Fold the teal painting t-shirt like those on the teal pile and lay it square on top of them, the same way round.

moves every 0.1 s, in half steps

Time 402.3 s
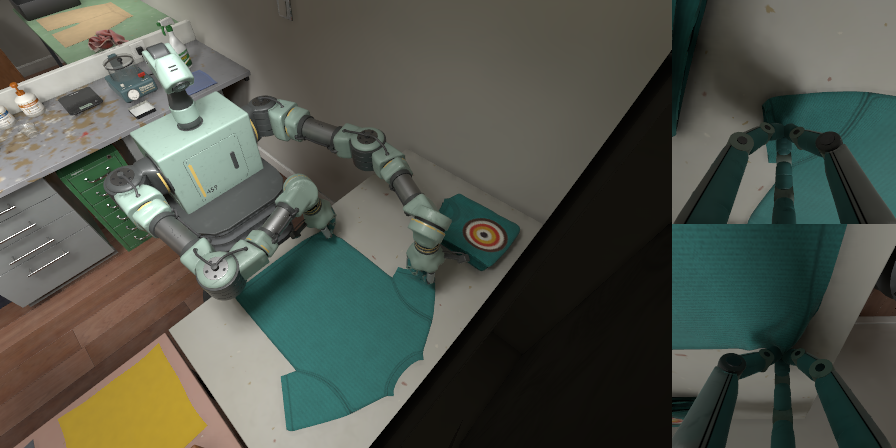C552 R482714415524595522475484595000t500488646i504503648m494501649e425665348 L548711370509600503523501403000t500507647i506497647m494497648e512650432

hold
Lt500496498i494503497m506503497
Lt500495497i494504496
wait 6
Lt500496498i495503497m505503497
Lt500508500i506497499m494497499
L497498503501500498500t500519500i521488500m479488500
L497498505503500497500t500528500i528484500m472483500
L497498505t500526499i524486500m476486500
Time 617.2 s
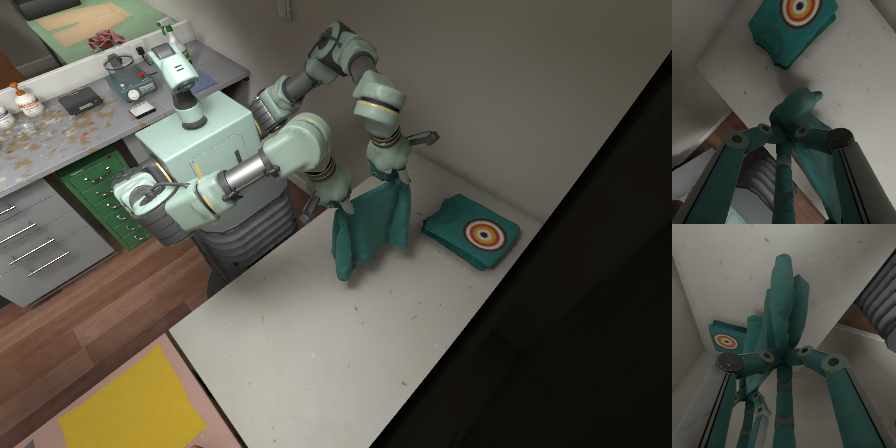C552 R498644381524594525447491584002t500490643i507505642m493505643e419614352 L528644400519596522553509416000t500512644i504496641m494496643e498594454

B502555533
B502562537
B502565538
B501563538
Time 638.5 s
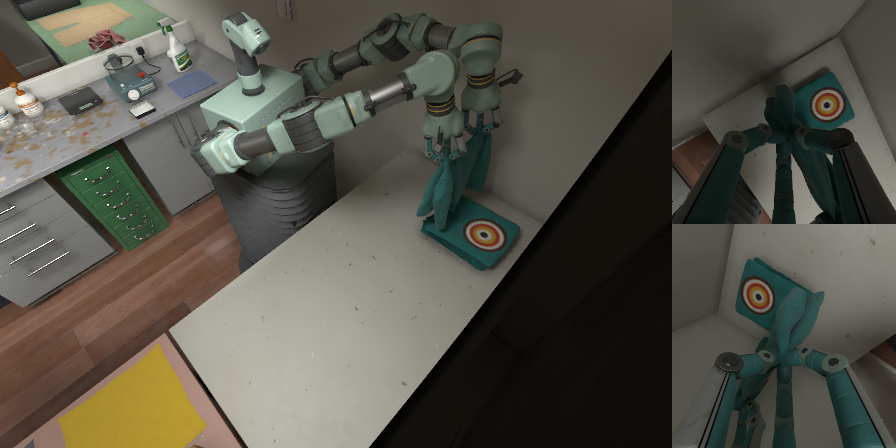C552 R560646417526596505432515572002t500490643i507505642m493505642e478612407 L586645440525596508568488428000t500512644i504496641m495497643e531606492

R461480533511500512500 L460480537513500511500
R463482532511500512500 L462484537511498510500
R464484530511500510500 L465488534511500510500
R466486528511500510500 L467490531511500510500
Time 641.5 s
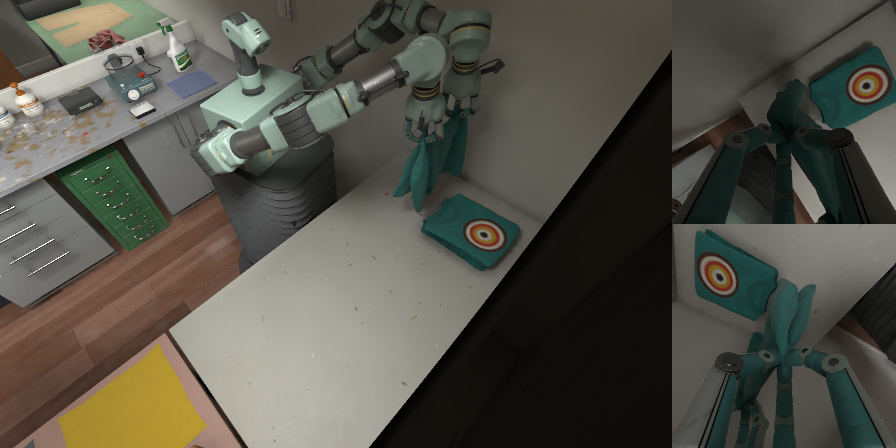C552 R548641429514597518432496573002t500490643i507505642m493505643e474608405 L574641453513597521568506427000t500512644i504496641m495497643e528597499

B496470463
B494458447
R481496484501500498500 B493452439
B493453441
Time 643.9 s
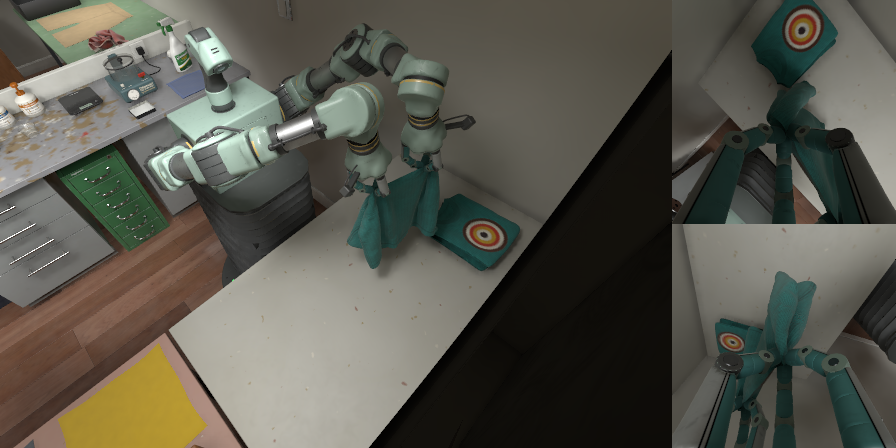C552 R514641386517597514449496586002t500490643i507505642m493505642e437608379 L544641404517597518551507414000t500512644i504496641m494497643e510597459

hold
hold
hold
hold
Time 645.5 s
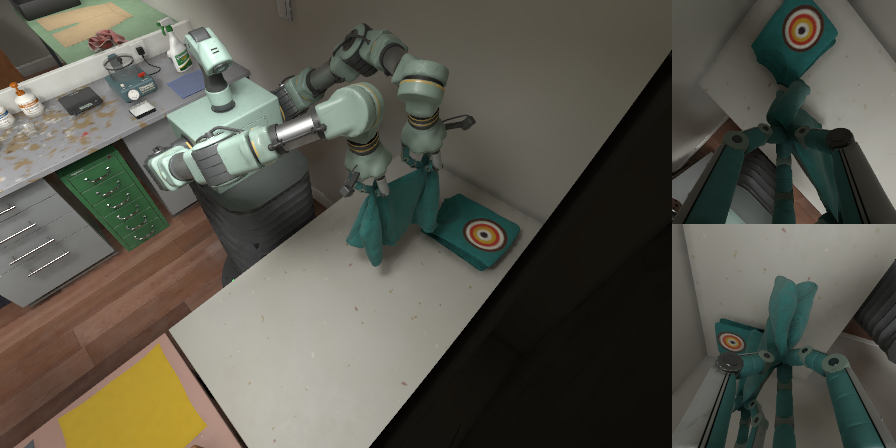C552 R514641386517597514449496586002t500490643i507505642m493505642e437608379 L544641404517597518551507414000t500512644i504496641m494497643e510597459

hold
hold
hold
hold
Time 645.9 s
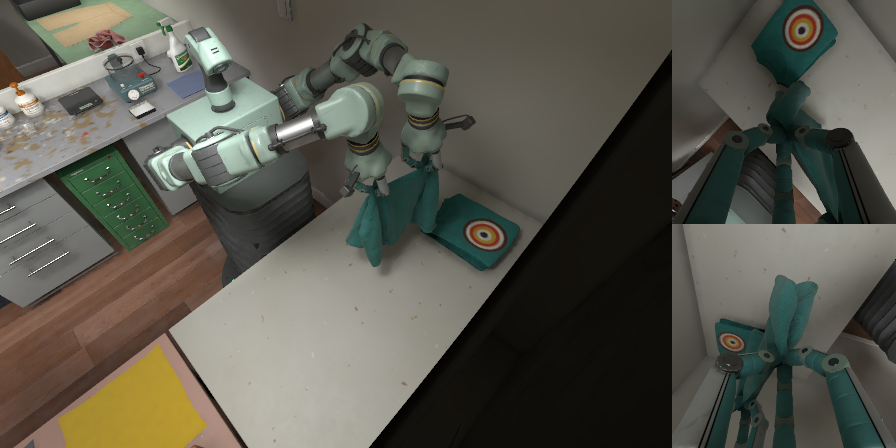C552 R514641386517597514449496586002t500490643i507505642m493505642e437608379 L544641404517597518551507414000t500512644i504496641m494497643e510597459

hold
hold
hold
hold
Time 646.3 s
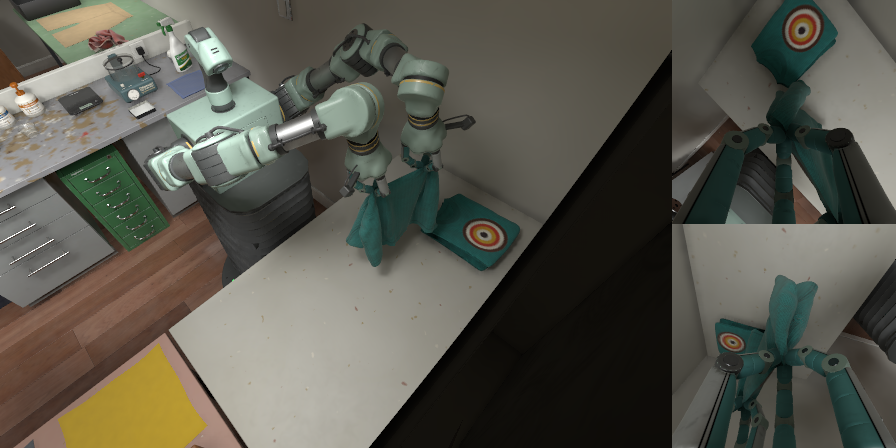C552 R514641386517597514449496586002t500490643i507505642m493505642e437608379 L544641404517597518551507414000t500512644i504496641m494497643e510597459

hold
hold
hold
R497500490495500497500 L497498490496500499500
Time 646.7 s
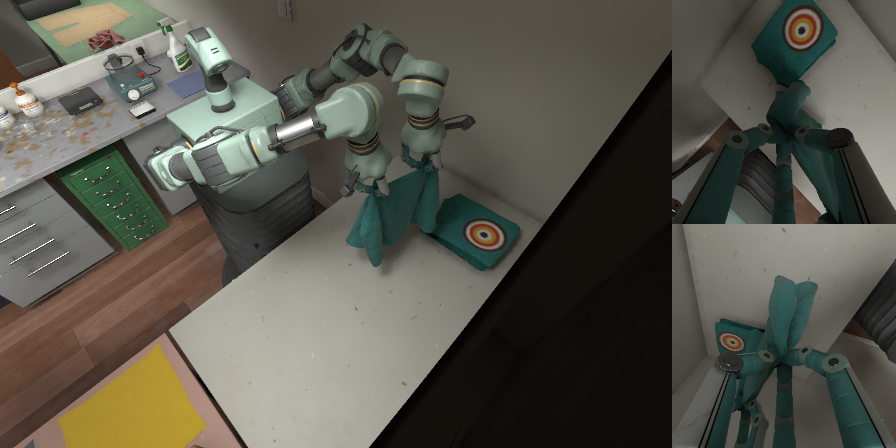C552 R514641386517597514449496586002t500490643i507505642m493505642e437608379 L544641404517597518551507414000t500512644i504496641m494497643e510597459

R500502477491498496500 L499498480491498496500
R501502463488498493500 L498498468484498496500
R502502454485496491500 L498498461482498494500
R503504448483496490500 L499500457480498493500
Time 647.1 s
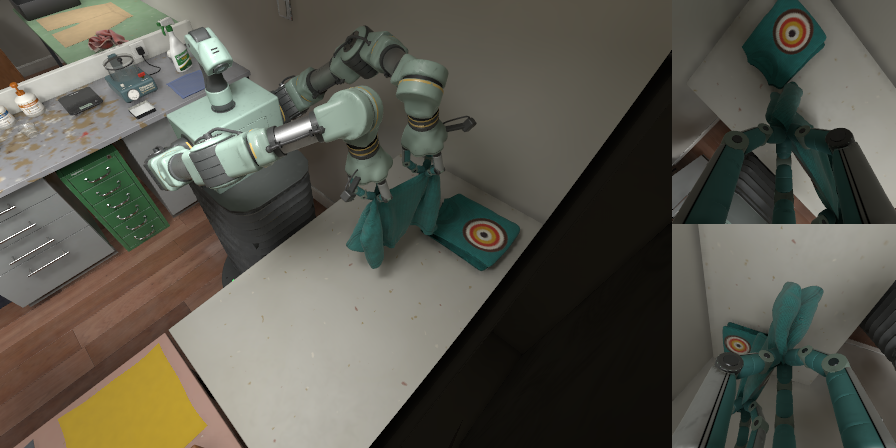C552 R514642381520598509448503585002t500490643i507505642m493505642e436608378 L544641399519598511552499415000t500512644i504496641m494497643e510598458

R504504445481496491500 L500500452477498492500
R505506439479496489500 L500500446475498492500
R504504437477496490500 L502498444473498493500
R504506431474496488500 L501500440473498491500
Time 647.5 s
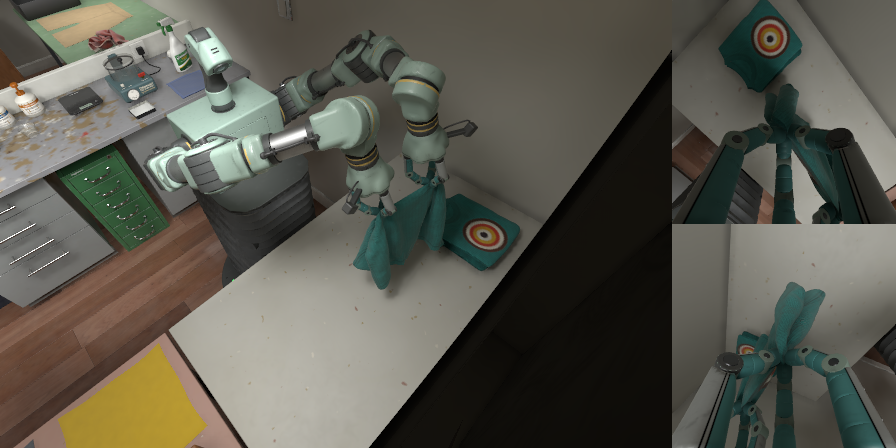C552 R516643370526597498446517583002t500490643i507505642m493505642e434608375 L545641389523597498553486416000t500512644i504497641m494497643e512600457

R506506428474496486500 L500500438471498491500
R507508424474496486500 L500500436470496489500
R507508426474496486500 L501500434468496490500
R509508423474494486500 L501500432468496490500
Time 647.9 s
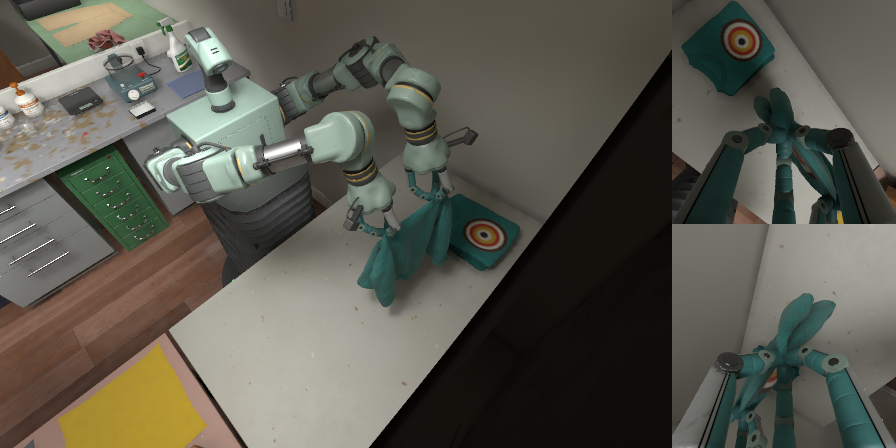C552 R518645357533593484446533578002t500490643i507505642m493504642e431610371 L546642378529594482553469421000t500512644i504497641m495497643e513603455

R509506423474494486500 L501500432468498490500
R509506423474494486500 L501502434469498492500
R507508426474496486500 L502500435468498490500
R506508428474496486500 L502502437471498491500
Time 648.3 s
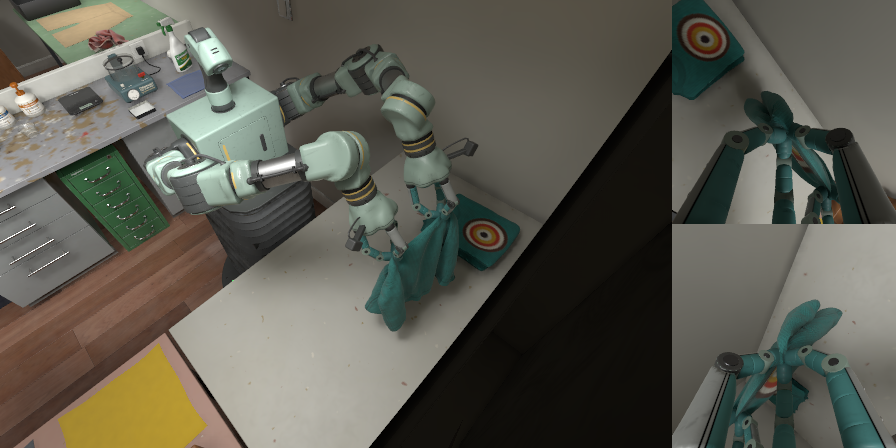C552 R520646343541586471447548570002t500490643i507505642m493504642e428613366 L547642365534588466552452429000t500512644i504497641m495497642e514607453

R507508432474496488500 L503500439471498491500
R505504434476496488500 L502500444473498493500
R507506438479496489500 L501500448475496492500
R506504445480496489500 L502500452477498492500
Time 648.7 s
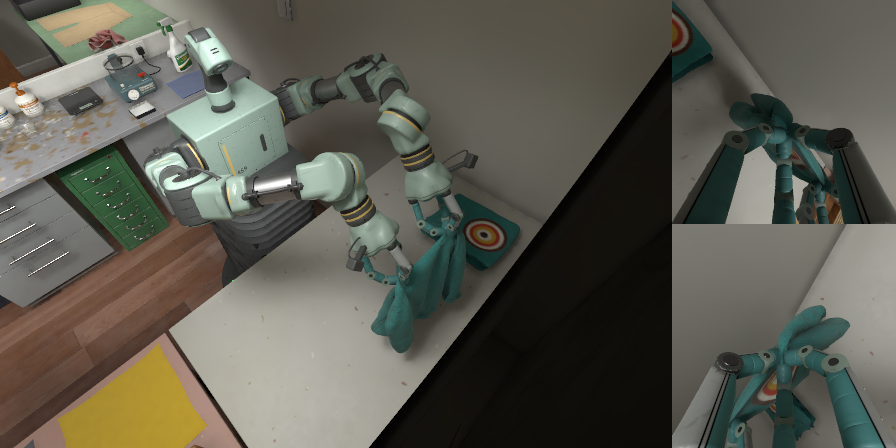C552 R522648331548579461449561561002t500490643i507504642m493504642e425616362 L548642354539579454550439439000t500512644i504497641m495497642e515611451

R505504449481496491500 L501500456480498493500
R503504456483496492500 L501498463480498495500
R503504464486498493500 L500498469484498494500
R500500477 L499498480489498497500
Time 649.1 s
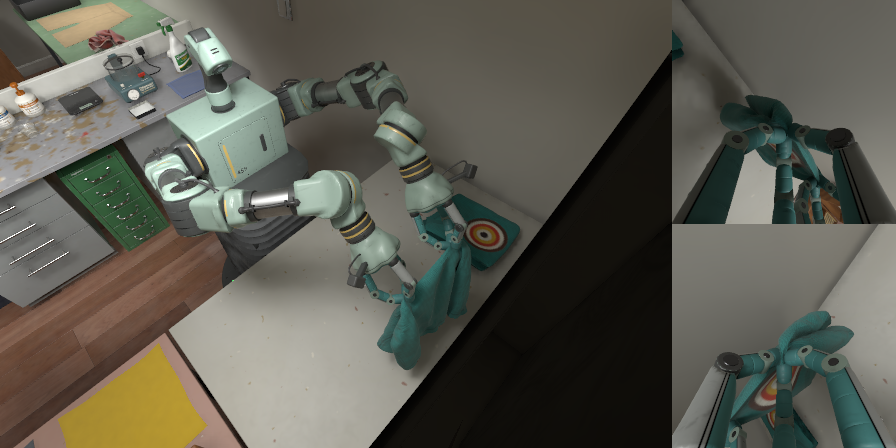C552 R524648322553572455451569553002t500490643i507504642m493504642e423619359 L548643347542572446549431447000t500512644i504497641m495497642e515614448

R499498490495500497500
hold
hold
hold
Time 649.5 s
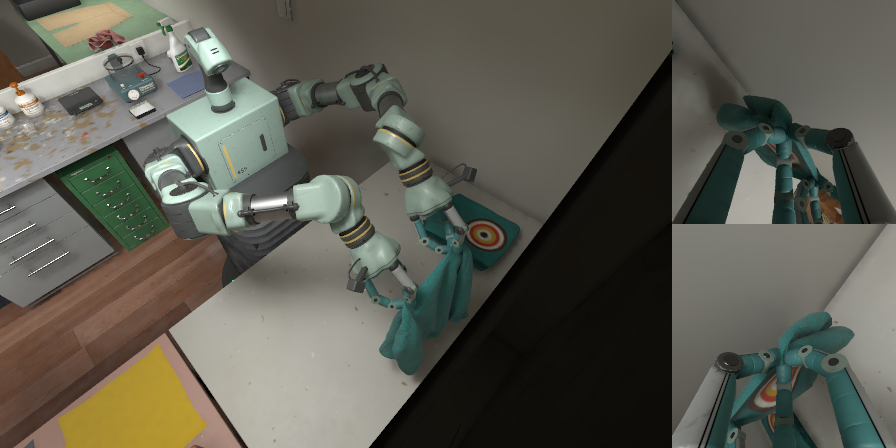C552 R524648321553570453452571552002t500490643i507504642m493504642e423620358 L548642345543571444549430448000t500512644i504497641m495497642e515614447

L499498504
hold
R501498504 L501500504
hold
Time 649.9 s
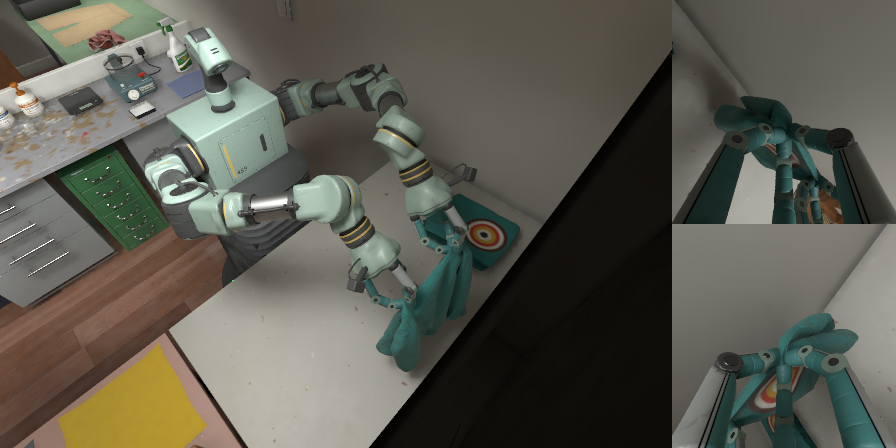C552 R524649321553570453452571552002t500490643i507504642m493504642e423620358 L549643345543571444549430448000t500512644i504497641m495497642e515614447

L501498504
hold
hold
hold
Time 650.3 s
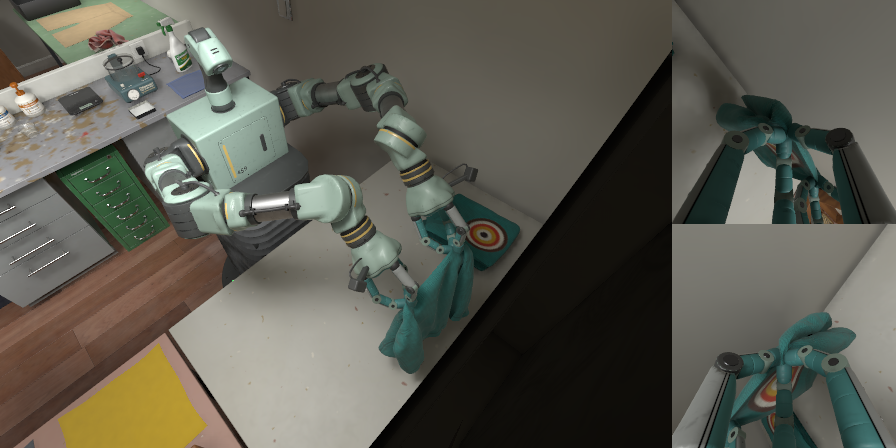C552 R524649321553570453452571552002t500490643i507504642m493504642e424620358 L549643345543571444549430448000t500512644i504497641m495497642e515614447

hold
hold
hold
hold
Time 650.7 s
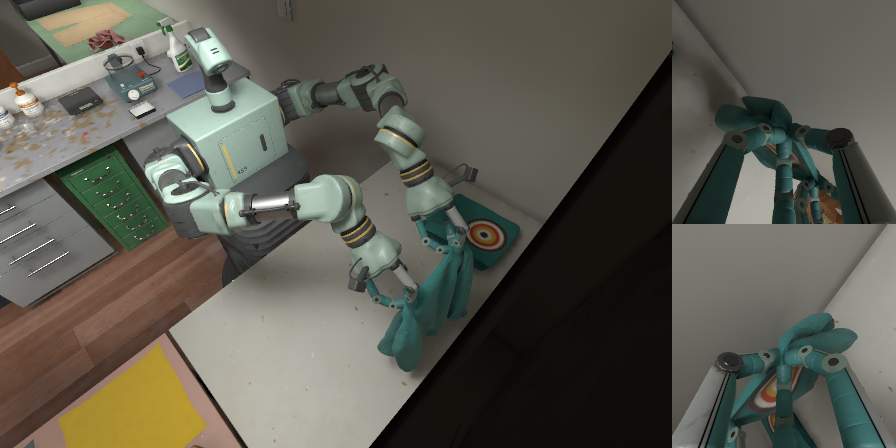C552 R524649321553570453452571552002t500490643i507504642m493504642e424620358 L549643345543571444549430448000t500512644i504497641m495497643e515614447

hold
hold
hold
hold
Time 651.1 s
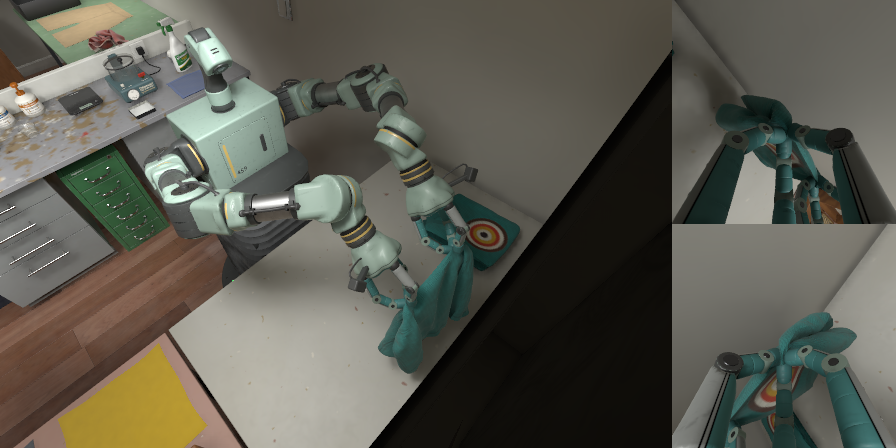C552 R524649321553570453452571552002t500490643i507504642m493504642e424620358 L549643345543571444549430448000t500512644i504497641m495497643e515614447

hold
hold
hold
hold
R492508508 L492508510
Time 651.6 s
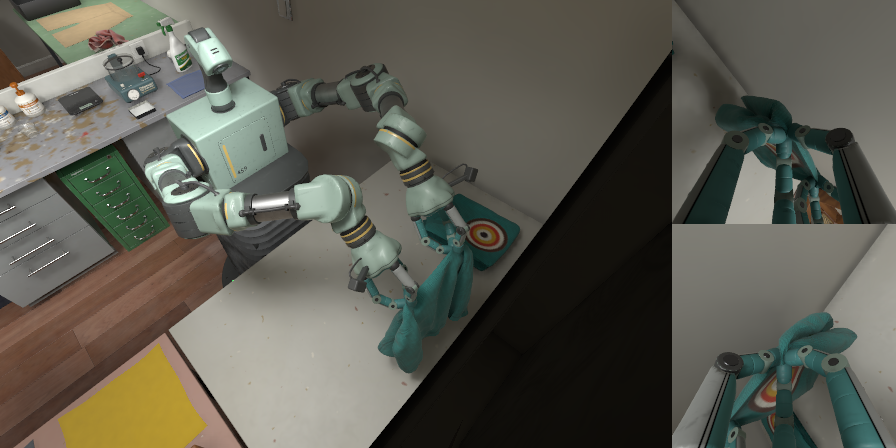C552 R524649321553570453452571552002t500490643i507504642m493504642e424620358 L549643345543571444549430448000t500512644i504497641m495497643e515614447

R487518514 L486518518
R480528520502500501500 L479528524
R479532522 L476532527502500501500
R476536525503500503500 L473536530
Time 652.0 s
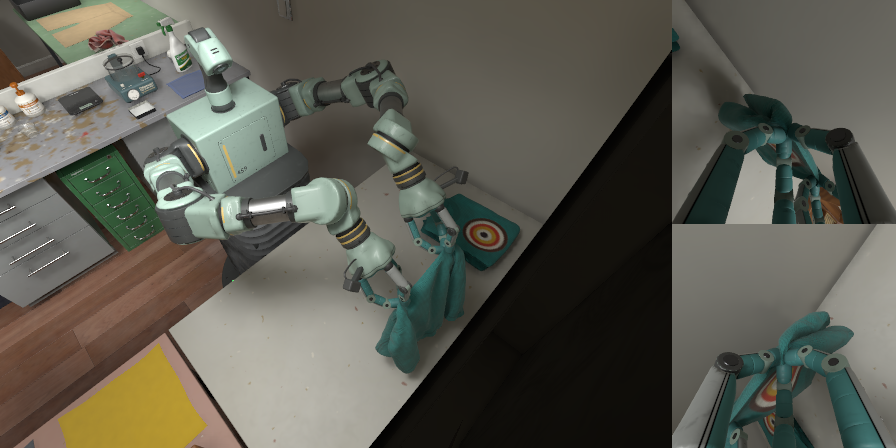C552 R522654324553571454452570552002t500490643i507504642m493504642e421621356 L546648349543571445549430448000t500512644i504497641m495497643e518615451

R474540527 L471540532
R471542530503500503500 L468542535502500501500
R469542533 L467546538503500503500
R468544535505500503500 L463548541503500505500
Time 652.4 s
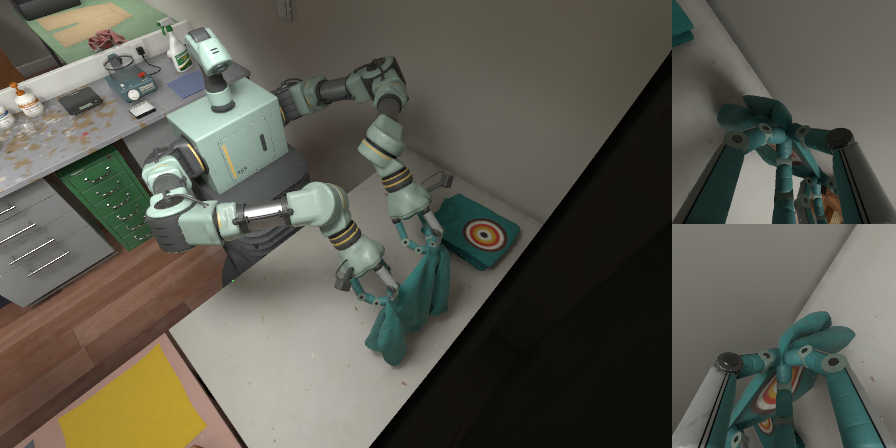C552 R517661329552573455451569553002t500490643i507504642m493504642e416622353 L541656354542573446550431447000t500512644i504497641m495497643e522615456

R467546538505500505500 L462550543505500505500
R463548539506500507500 L460552546506500507500
R461550541506500509500 L458554546508500506500
R460550544508500508500 L457556549508500508500
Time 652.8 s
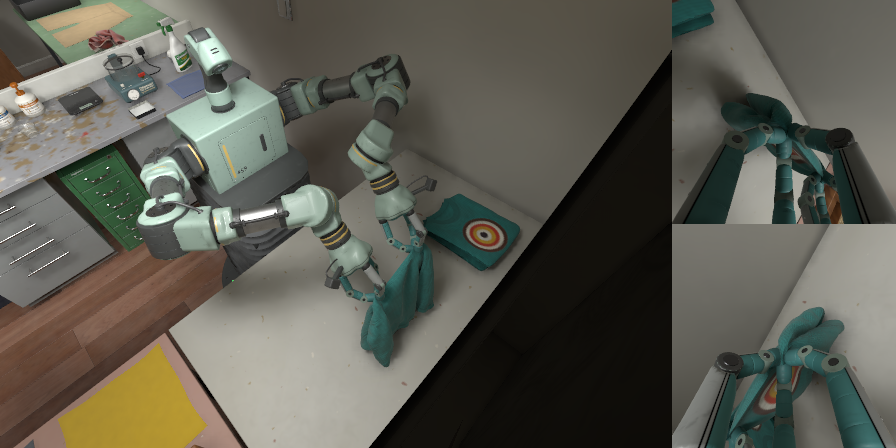C552 R511670335549576457448565556002t500490643i507504642m493504642e412624350 L534665362540576448552435445000t500512644i504497641m495497643e526616461

R458552544508500508500 L454556547508500508500
R458552546508500508500 L455558549508500508500
R458554544508500508500 L455560549508500508500
R460554544511500510500 L457562549511500510500
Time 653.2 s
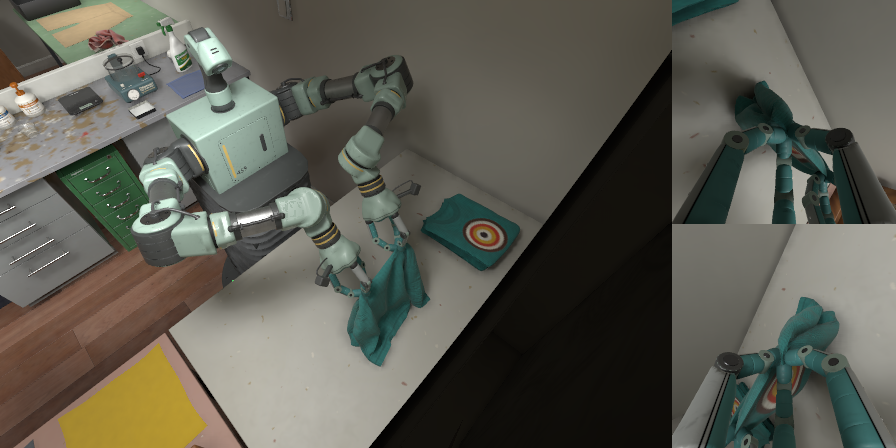C552 R504679343546580461445560559002t500490643i507504642m493504642e409626348 L526676370536580452555440442000t500512644i504497641m495497643e528618464

R460556544511500510500 L458562546511500510500
R461558541511500512500 L460562544511500512500
R461558541511500512500 L460564544511500512500
R465558538511500512500 L461564541511500512500
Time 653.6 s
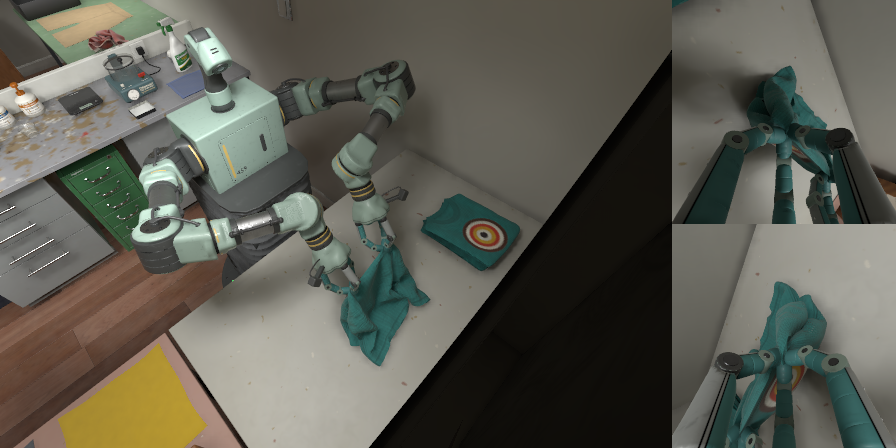C552 R497690350540585467442552562002t500490643i507505642m493504642e408630346 L519687377531585457559448438000t500512644i504497641m495497643e531622465

R465556538511500510500 L463564541511500510500
R466556536511500510500 L467562538511500510500
R468554535510500508500 L468560535511500510500
R469552533510500508500 L468558535511500510500
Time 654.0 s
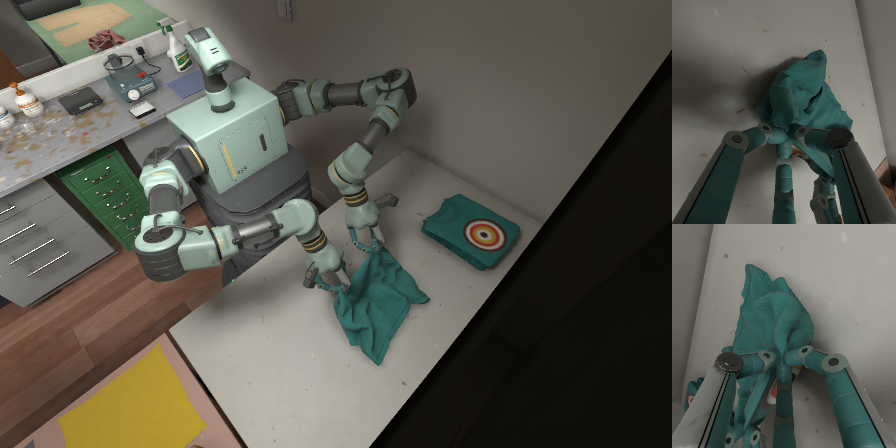C552 R492700356536589472439545566002t500490643i507505642m493504642e407635344 L513698383526589463561455435000t500512644i504497641m495497643e533627464

R473550530508500508500 L469556533508500508500
R474546527508500508500 L473552530508500508500e504526493
R476544527506500509500 L474548527508500506500
R478540525506500507500 L478546525508500506500
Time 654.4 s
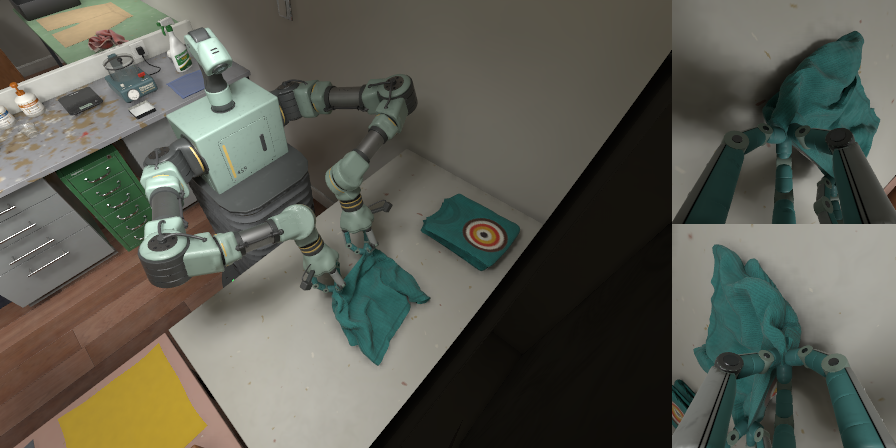C552 R487708360532592476437539567002t500490643i507505642m493504642e407639343 L509708388522592467563461433000t500512644i504497641m495497643e534632463

R479538522506500507500 L478542525506500507500
R480532520505500505500 L481538522505500505500
R482530519505498505500 L482532519505500505500
R487518514 L489520513
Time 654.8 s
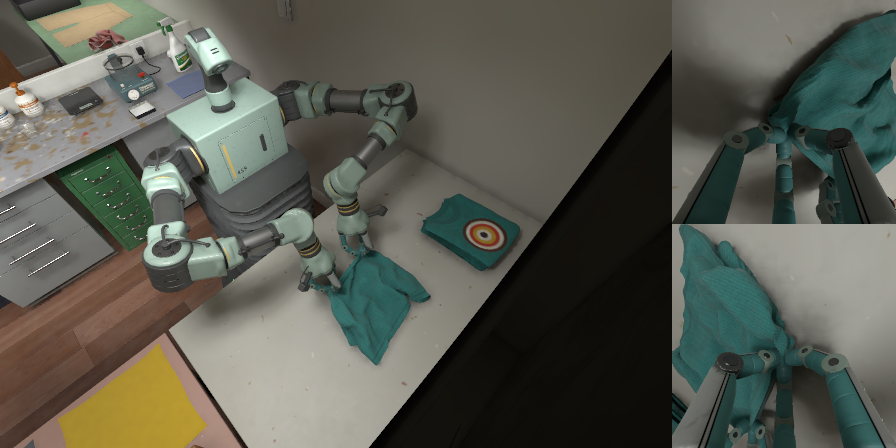C552 R484714364529594479436535568002t500490643i507505642m493504642e407643343 L506714392519594470564465432000t500512644i504497641m495497643e534636462

hold
hold
L499498502
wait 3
R500498500 L498498501
hold
hold
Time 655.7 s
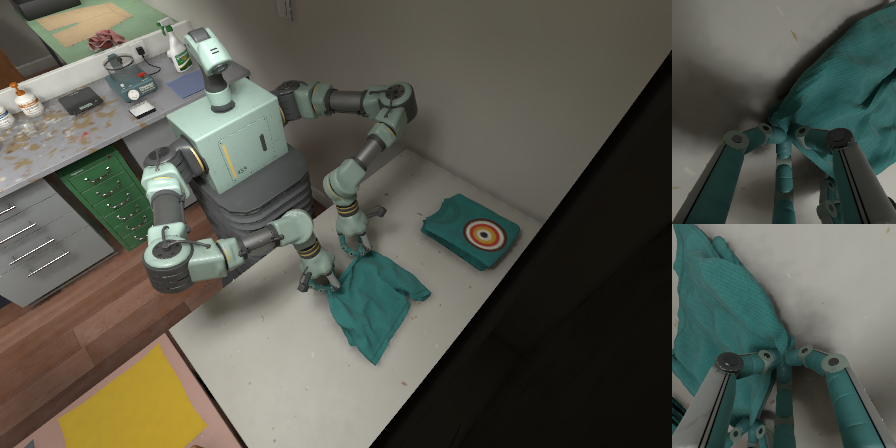C552 R484715364529594480435534568002t500490643i507505642m493504642e407644343 L505715392519594471564466432000t500512644i504497641m495497643e534637462

L498498501
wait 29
R495498505 L495498505
R492498510 L492498508
R487500514 L488498511
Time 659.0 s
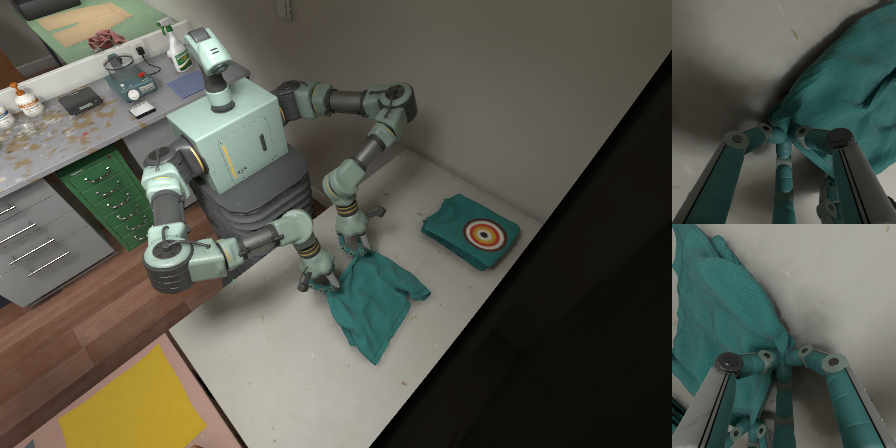C552 R484715364529594480435534568002t500490643i507505642m493504642e407644343 L505715392519594471564466431000t500512644i504497641m495497643e534637462

R484500517 L487500514
R482500519 L488500516
R482500519 L486500516
R484500519 L488500516
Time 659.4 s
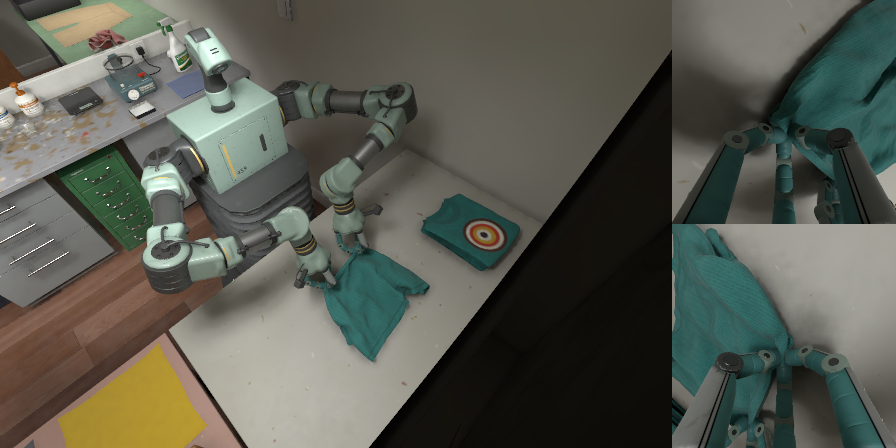C552 R481716367529594480436534568002t500490643i507505642m493504642e407644342 L503716395519594471564466432000t500512644i504497641m495497643e534637462

R485500514 L489500513
R488498511
R493496506 L495496505m527516475
R497494503 Lt500477485i476515479m526515477
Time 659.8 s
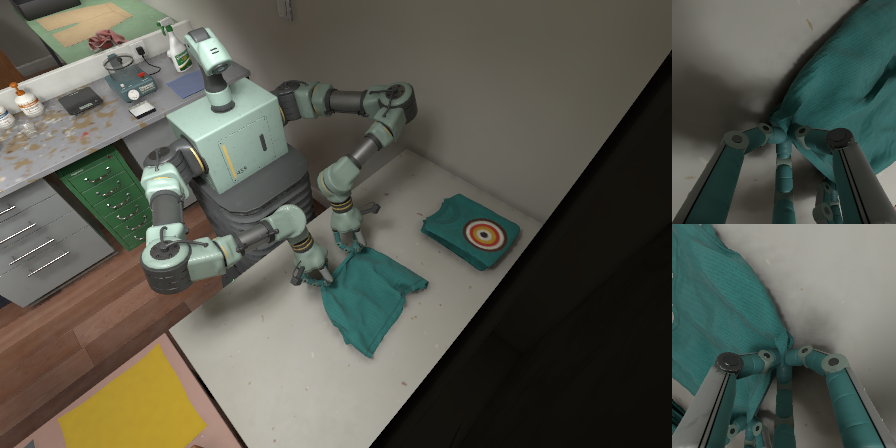C552 R479716369529594480435534568002t500490643i507505642m493504642e406644342 L501716396519594471564466432000t500512644i504497641m495497643e534637462

R499494502t500521486i474485479m525485478 L497494503t500479487i479513482m524514480
R497494503t500518489i478487483m522487482 Lt500483490i483511487m519511485
Rt500517490i479488485m521488484 L497494503t500485492i485509489m517510487
R497494503t500512494i485491491m515491490 Lt500489495i490506494m512507492
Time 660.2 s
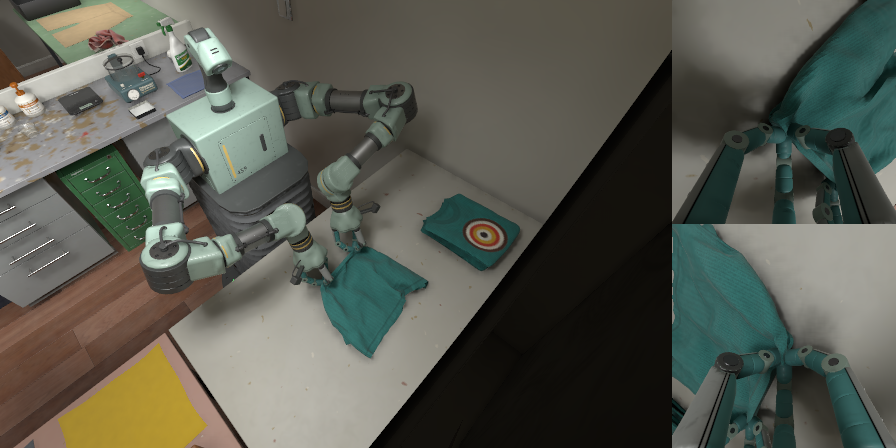C552 R479715369529594480435534568002t500490643i507505642m493504643e406643342 L501715396519594471564466432000t500512644i505497642m494497643e534636462

Rt500501500i498499500m502499499 L499494504t500499500i502499501m499500500
R499494502t500493503i508504504m492504504 L499494504t500506502i511495504m491495503
R499494502t500490503i511506504m489506504 Lt500507502i513494505m488493504
R499494502t500489502i513507503m487507503 L497494503t500509502i514493504m488493503
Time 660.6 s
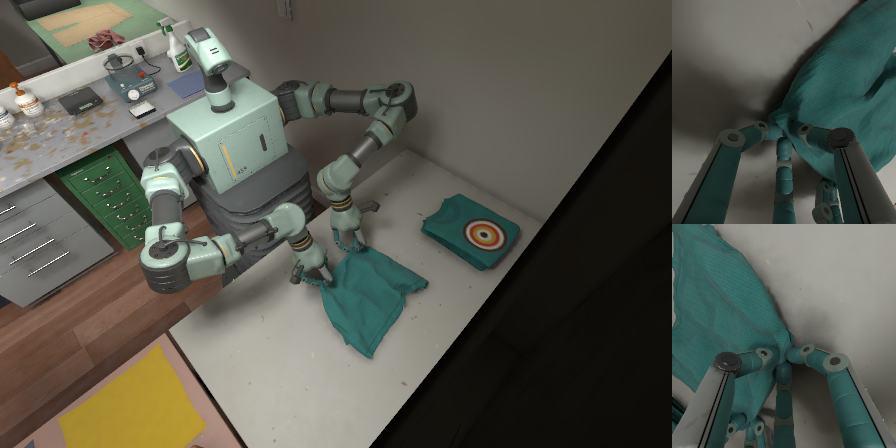C552 R479715369529594480435534568014t500484646i512507645m488507646e406643342 L501715397519594471564466432014t500517646i512493645m488493645e534636463

R497494503t500495500i506503501m494504501 Lt500505501i507496502m493496502
Rt500496500i504502500m496502500 L497494503t500504500i504497500m496498500
R497494503t500499500 Lm498499500
hold
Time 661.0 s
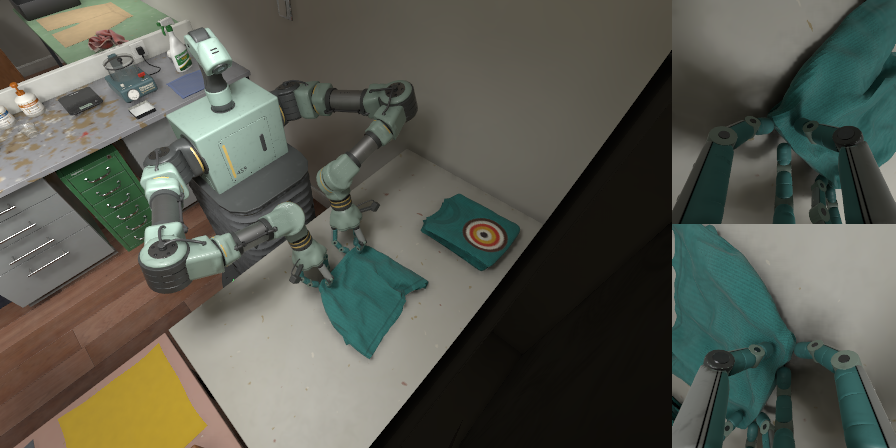C552 R478714370529594480435534568029t500477647i520511646m481511647e406643342 L501714397519594471564466432029t500523647i519489646m481489647e534636463

hold
hold
R496492499500494500500t500499500m499501500 L501490502500506500500i501500500
R496484499499488502500i501501500 L501484504502514499500t500501500m499499500
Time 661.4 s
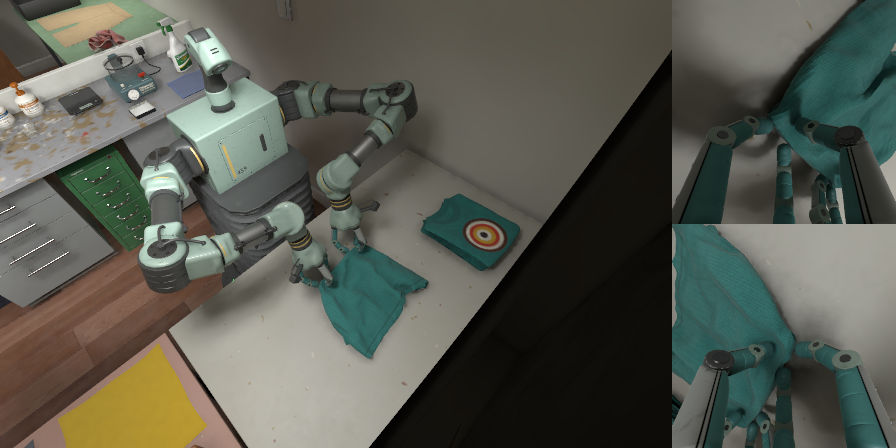C552 R478714370529594480434534567030t500477647i520511646m480511647e406643342 L501714397518594471563466431030t500523647i520488646m480489647e534636463

R493478498499482502500 L502476506502520499500
R493474498497478505500t500498500i502501500m498501500 L502474506504522499500t500502500i502499500m498499500
R492474494497476505500m499501500 L503472505503524497500
R494472493497474505500t500498500i502501500m498501500 L505472503506526498500t500502500i502499500m498499500
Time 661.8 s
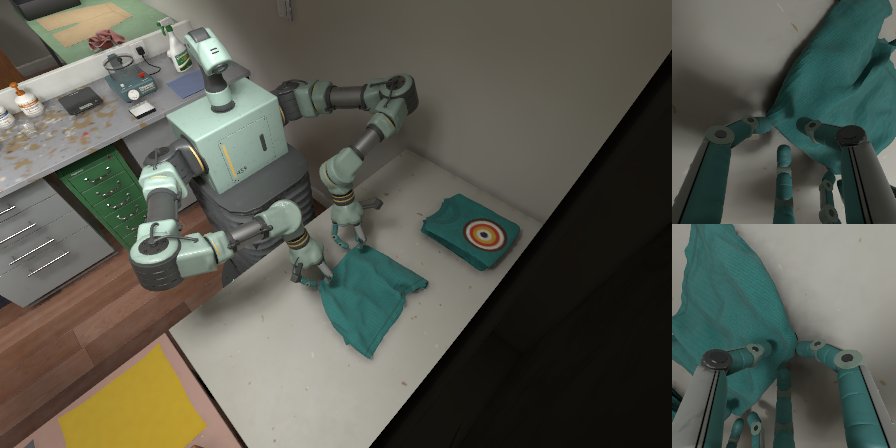C552 R477710369529594483425533558034t500475647i522513646m478513647e403640342 L501710398515594470553467422034t500525647i522488646m478488647e535633466

R493472489497472505500 L509472502506530498500
R495470489497470505500t500498500i502501500m498501500 L511470501506532498500t500502500i502499500m498499500
R496470485497466505500 L513470501506534498500t500502500
R498470484497464505500t500497500i502501500m498501500e482474501 L514470498505534497500t500503500i502499500m498499500
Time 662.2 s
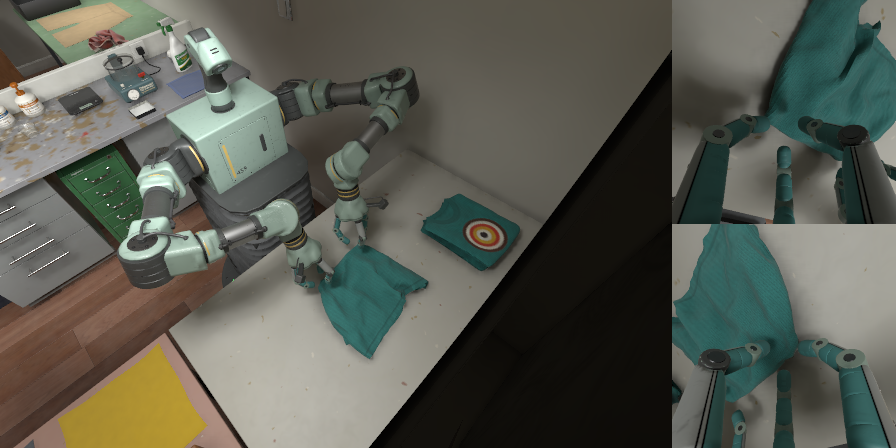C552 R477705367529595487415532543038t500473647i524514646m477514647e400636342 L503705397510595471537470412038t500527647i524487646m477487647e535630469

R499470482498464507500e486476502 L517470495506536498500t500502500
R500470477496464507500t500497500i502501500m498501500 L521472492506538498500t500502500i502499500m498499500
R504472474496462507500m498501500 L524472490506540498500i502499500m498499500
R507474471496460507500t500498500i502502500m497502500 L528474488506540498500t500503500i503498500m497498500
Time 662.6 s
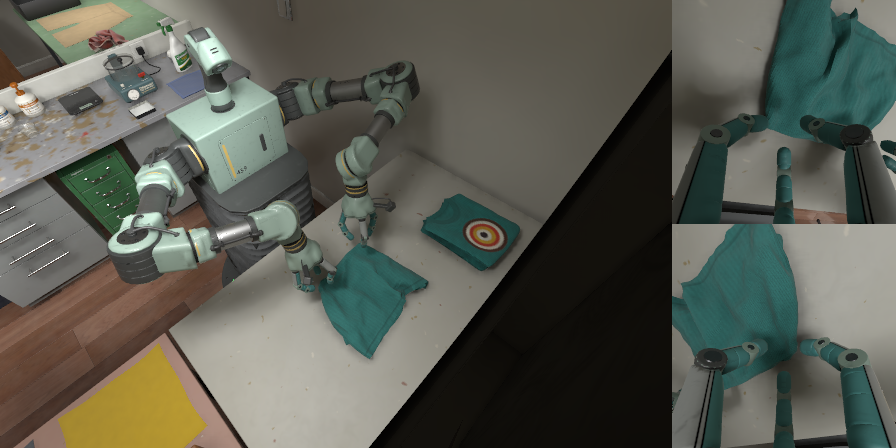C552 R477701362527596491407529522043t500470647i526515646m475515647e397632342 L507701396505596473516473405043t500529647i526485646m474485647e536627472

R510476466496458507500i502501500 L529476486507540496500
R511476464496458507500t500498500i503502500m497502500 L533478483507540496500t500503500i502498500m497498500
R513478462496458507500t500498500i502501500 L534478479507542496500
R516480459496460507500t500497500i503501500m498501500 L537480476508542498500t500502500i502499500m498499500
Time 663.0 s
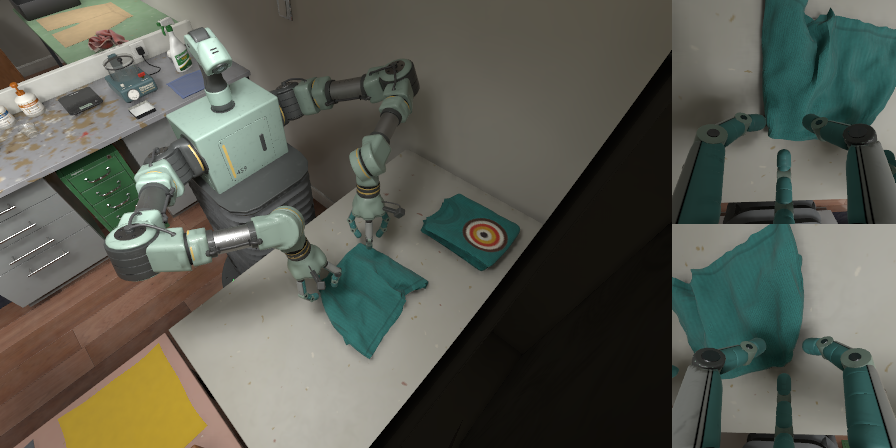C552 R479697356525597495403525498049t500468647i528516646m472517647e397630342 L513697393500597477493477403049t500533647i528483647m471483647e535626472

R517484456496460507500 L539482475508542498500t500502500
R521486455495460505500t500497500i502501500m498501500 L542486472508542498500t500503500i503499500m498499500
R523488453495460505500 L544488472506540498500t500502500i502499500
R525490452495460505500t500498500i502502500m498501500 L546490469505540497500t500502500i502499500m498499500
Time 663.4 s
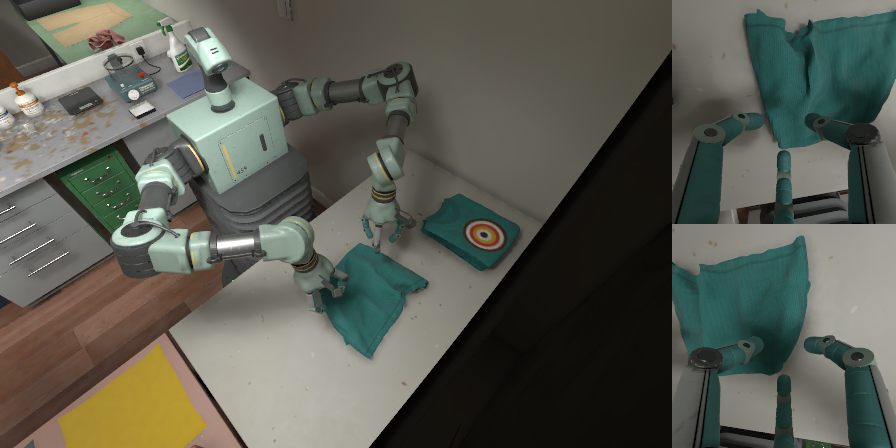C552 R483695348522598498405521475054t500465647i530517647m470518647e399629343 L520695388496598482470481407054t500535647i530482647m470482647e534626468

R526492450496462507500 L545492467505538497500
R526494450496462507500t500498500i502501500m498501500 L545494467505538497500t500502500i502499500m498499500
R526496450498464507500 L545496467506536498500
R526498450497466505500t500498500i502501500m498501500 L545498467506534498500t500502500i502499500m498499500
